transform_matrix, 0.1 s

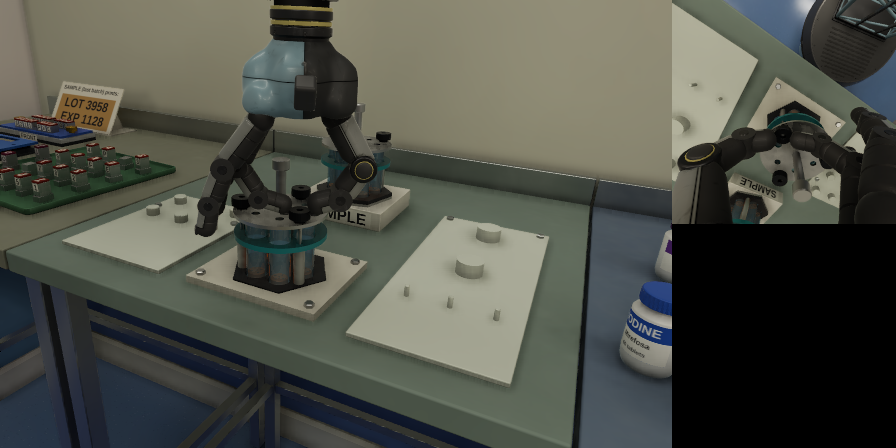R 382 -319 100, 0 0 -100, -27 96 0, 16, tips 0 -21 158, 30 94 176, 0 17 160, -30 95 176. Camera -119 -462 295, 91 18 -37, 21 -98 4
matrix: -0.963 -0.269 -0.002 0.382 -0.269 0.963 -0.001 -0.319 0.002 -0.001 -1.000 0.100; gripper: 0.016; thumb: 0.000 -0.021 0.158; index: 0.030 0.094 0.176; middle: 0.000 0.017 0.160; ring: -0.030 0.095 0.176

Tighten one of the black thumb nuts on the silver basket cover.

matrix: -0.919 -0.393 -0.002 0.383 -0.393 0.919 -0.001 -0.319 0.002 0.000 -1.000 0.101; gripper: 0.017; thumb: 0.000 -0.023 0.157; middle: 0.000 0.018 0.159
